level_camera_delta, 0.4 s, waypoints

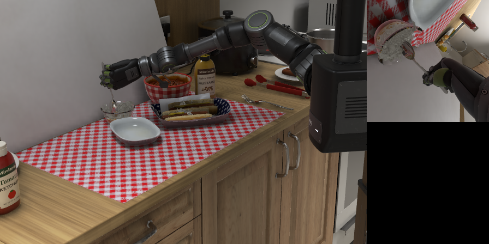R -263 571 1845, -81 12 57, -54 22 -81, 0, tips 18 49 112, 27 58 112, 8 50 114, -12 48 55, -26 45 51. Camera 712, -1 36 93, 100 2 0

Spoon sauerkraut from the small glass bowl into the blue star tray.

R496512486518498480500t501516493i497490497m498493496r500500501l501500500
